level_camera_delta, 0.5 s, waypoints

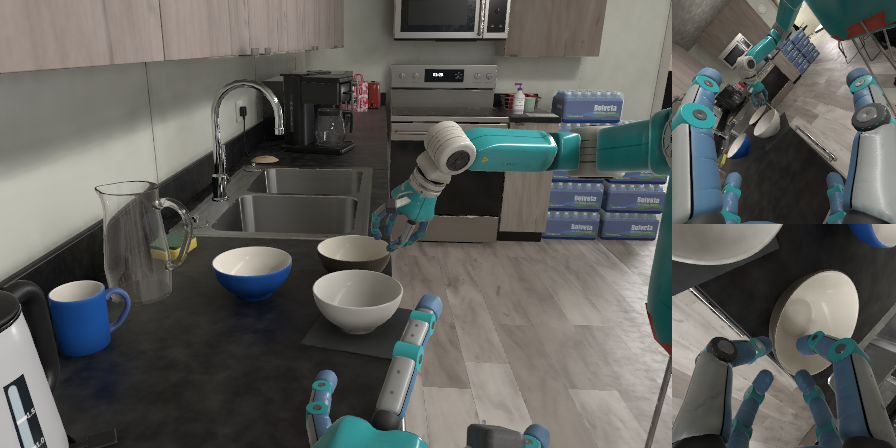R 103 347 964, -40 86 32, -2 -35 93, 33, tips 0 -23 123, 24 0 123, 0 23 123, -23 0 123. L 58 235 310, 43 7 90, 90 -1 -43, 126, tips 0 73 123, 73 0 123, 0 -73 123, -73 0 123. Camera 456, 0 31 95, 100 0 0

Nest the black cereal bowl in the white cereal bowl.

R491551511500501500491t500507500i495500500m500495500r505500500 L500500500
